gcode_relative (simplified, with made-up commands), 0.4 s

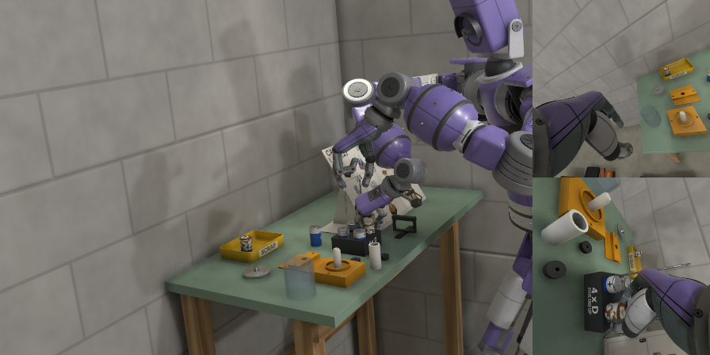R 374 -173 67, -4 -57 -82, 100 -6 0, 15, tips 16 25 124, 16 67 125, 7 44 65, -10 41 57. L 497 192 296, 1 -1 -100, -94 34 -1, 20, tips 15 -23 124, 15 -72 126, 6 -43 74, -10 -41 66. Base. Camera 823 1494 643, -10 -97 -23, -99 13 -11

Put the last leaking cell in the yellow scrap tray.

T1 G91 G1 X-0.3 Y0.6 Z67.5 A0.0 B-0.4 C-0.5 S0.5
T1 M100 (middle) 0.0 1.0 -1.7
T1 M100 (ring) 0.0 1.2 -1.1
T2 G91 G1 X0.0 Y0.0 Z0.0 A0.0 B0.0 C0.0 S20.0
